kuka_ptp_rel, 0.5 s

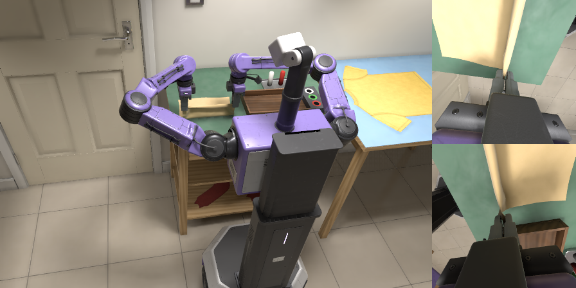R joints 112 9 82 90 -35 -104 23, 431 62 79, -1 0 -100, 100 -3 -1, 8. L joints 146 62 43 116 -35 -103 -17, 438 291 78, -1 1 -100, -100 2 1, 7. Torso joints 578. Base. Camera -820 470 1087, 70 -19 -69, -20 -98 6

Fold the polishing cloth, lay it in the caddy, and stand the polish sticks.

R: PTP_REL {A1 -6.89, A2 -6.76, A3 -0.81, A4 -21.06, A5 -3.85, A6 -2.53, A7 -12.34}
R: GRIP(4.6)
L: PTP_REL {A1 -14.49, A2 -12.03, A3 4.77, A4 -19.76, A5 -1.05, A6 5.93, A7 -10.28}
L: GRIP(4.3)
